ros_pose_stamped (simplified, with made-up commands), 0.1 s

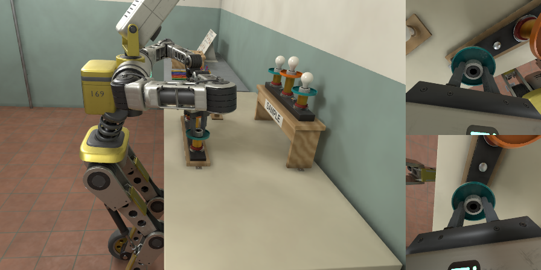R 295 -66 109, 0 0 -100, 85 52 0, 38. L 297 233 108, 0 0 -100, -69 -72 0, 39. Base. Camera 152 -1155 618, 13 89 -43, 99 -12 7
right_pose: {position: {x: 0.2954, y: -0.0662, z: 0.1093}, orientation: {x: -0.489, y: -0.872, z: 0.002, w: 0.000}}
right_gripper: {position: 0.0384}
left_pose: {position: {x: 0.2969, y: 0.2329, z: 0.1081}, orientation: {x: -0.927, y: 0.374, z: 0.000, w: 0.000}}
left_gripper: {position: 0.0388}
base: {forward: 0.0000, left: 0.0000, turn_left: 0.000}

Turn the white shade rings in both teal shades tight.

right_pose: {position: {x: 0.2960, y: -0.0675, z: 0.1094}, orientation: {x: -0.700, y: -0.714, z: 0.000, w: -0.003}}
right_gripper: {position: 0.0255}
left_pose: {position: {x: 0.2970, y: 0.2329, z: 0.1082}, orientation: {x: -0.799, y: 0.601, z: 0.000, w: 0.001}}
left_gripper: {position: 0.0250}
base: {forward: 0.0001, left: -0.0001, turn_left: 0.000}
